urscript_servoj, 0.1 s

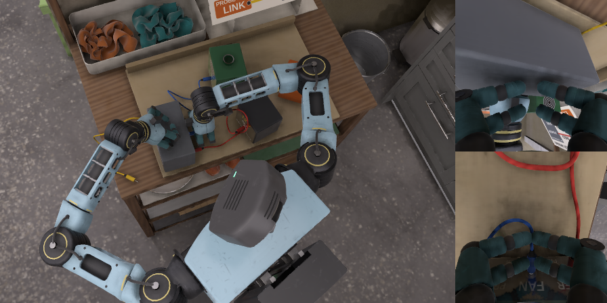R joints 76 50 -90 118 -103 83 91, 401 -151 915, 2 3 -100, -92 38 0, 0, tips 19 -6 109, 19 7 110, -19 11 108, -19 -10 108. L joints 70 30 -74 102 -91 61 67, 447 -64 1009, 2 -64 -77, 100 1 1, 12, tips 18 14 107, 19 -14 107, -19 -14 109, -19 14 109. Torso joints 727. Base. Camera -2 204 2285, 21 -26 -94, -65 -76 7
servoj([1.3315, 0.8729, -1.5728, 2.0599, -1.7978, 1.4440, 1.5911]) # right
rq_move(255) # right
set_thumb([0.019, -0.006, 0.109]) # right
set_index([0.019, 0.007, 0.110]) # right
set_middle([-0.019, 0.011, 0.108]) # right
set_ring([-0.019, -0.010, 0.108]) # right
servoj([1.2269, 0.5262, -1.2948, 1.7884, -1.5939, 1.0710, 1.1622]) # left
rq_move(228) # left
set_thumb([0.018, 0.014, 0.107]) # left
set_index([0.019, -0.014, 0.107]) # left
set_middle([-0.019, -0.014, 0.109]) # left
set_ring([-0.019, 0.014, 0.109]) # left
set_torso([0.727])
set_base([0.000, 0.000, 0.0000])

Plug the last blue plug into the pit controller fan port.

servoj([1.3341, 0.8534, -1.5698, 2.0409, -1.7922, 1.4486, 1.5900]) # right
rq_move(254) # right
set_thumb([0.019, -0.003, 0.107]) # right
set_index([0.019, 0.002, 0.106]) # right
set_middle([-0.019, 0.009, 0.107]) # right
set_ring([-0.019, -0.007, 0.106]) # right
servoj([1.2032, 0.5277, -1.3024, 1.7731, -1.5929, 1.0543, 1.1387]) # left
rq_move(238) # left
set_thumb([0.018, 0.011, 0.106]) # left
set_index([0.019, -0.010, 0.106]) # left
set_middle([-0.019, -0.008, 0.105]) # left
set_ring([-0.019, 0.008, 0.105]) # left
set_torso([0.726])
set_base([0.000, 0.000, -0.0001])
